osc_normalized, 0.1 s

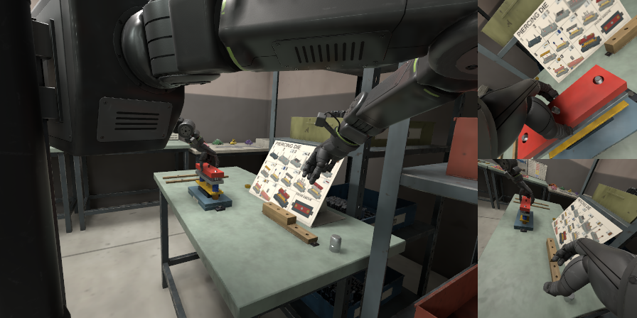R 424 -257 230, -21 31 -93, 82 57 0, 40, tips 12 13 105, 20 65 106, 5 66 106, -8 34 55, -17 33 50. L 558 263 144, -2 -2 -100, -93 37 1, 50, tips 12 -8 105, 20 -70 105, 5 -70 105, -8 -35 47, -18 -35 43. Base. Camera -130 -477 372, 76 63 -18, 64 -77 4

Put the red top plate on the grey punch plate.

[0.000, 0.000, 0.000, 0.000, 0.000, 0.000, 0.00, 0.000, 0.000, 0.000, 0.000, 0.000, 0.000, 0.000, 0.000, 0.000, 0.000, 0.000, 0.000, 0.000, 0.000, 0.000, 0.001, 0.001, -0.017, 0.000, 0.000, 0.000, 0.14, 0.000, 0.000, 0.000, 0.000, 0.000, 0.000, 0.000, 0.000, 0.000, 0.000, 0.000, 0.000, 0.000, 0.000, 0.000, 0.000, 0.000, 0.000]
